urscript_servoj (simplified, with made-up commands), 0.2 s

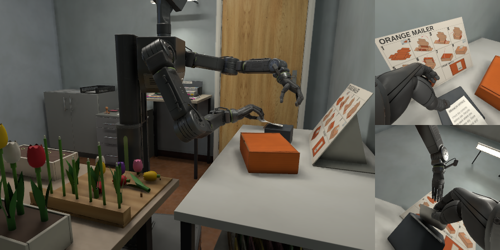R joints 29 27 -77 110 -64 -64 94, 497 6 161, 85 17 -50, 49 10 87, 0, tips 13 37 104, 17 46 105, 3 45 104, -10 40 101, -23 43 92. L joints 79 26 -79 73 90 -51 32, 620 10 236, -26 -44 -86, -92 37 9, 52, tips 13 -7 105, 18 -71 105, 3 -72 105, -10 -72 102, -23 -74 92. Torso joints 728. Base. Camera 341 -1261 413, -14 96 -23, 99 14 0
right: servoj([0.4985, 0.4736, -1.3367, 1.9143, -1.1219, -1.1237, 1.6335])
right: rq_move(255)
right: set_thumb([0.013, 0.037, 0.104])
right: set_index([0.017, 0.046, 0.105])
right: set_middle([0.003, 0.045, 0.104])
right: set_ring([-0.010, 0.040, 0.101])
right: set_little([-0.023, 0.043, 0.092])
left: servoj([1.3716, 0.4614, -1.3854, 1.2770, 1.5699, -0.8941, 0.5519])
left: rq_move(92)
left: set_thumb([0.013, -0.007, 0.105])
left: set_index([0.018, -0.071, 0.105])
left: set_middle([0.003, -0.072, 0.105])
left: set_ring([-0.010, -0.072, 0.102])
left: set_little([-0.023, -0.074, 0.092])
set_torso([0.728])
set_base([0.000, 0.000, 0.0000])

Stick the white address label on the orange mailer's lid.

right: servoj([0.5103, 0.4947, -1.3403, 2.0010, -1.1584, -1.1594, 1.5970])
right: set_thumb([0.014, 0.048, 0.099])
right: set_index([0.017, 0.038, 0.102])
right: set_middle([0.003, 0.043, 0.104])
left: servoj([1.3979, 0.3680, -1.4112, 1.3202, 1.5005, -0.8655, 0.7328])
left: rq_move(91)
left: set_index([0.018, -0.072, 0.105])
left: set_middle([0.004, -0.072, 0.105])
left: set_ring([-0.010, -0.071, 0.102])
left: set_little([-0.023, -0.075, 0.092])
